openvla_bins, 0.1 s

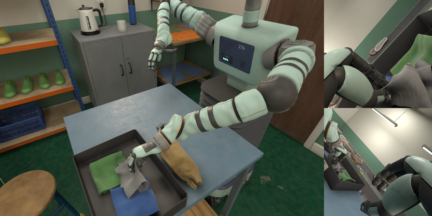R -42 -188 865, -20 98 5, -28 -1 -96, 30, tips 13 18 104, 17 61 105, 3 61 105. L -95 198 596, -40 85 33, 75 10 65, 1, tips 10 -24 104, 18 -36 103, 4 -39 106. Base. Camera 576, -1 -80 -60

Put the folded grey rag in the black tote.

128 128 128 128 128 128 94 128 128 128 128 128 128 128 128 128 129 128 128 129 129 126 0 128 128 128 128 128 128 128 128 128 128 128 128
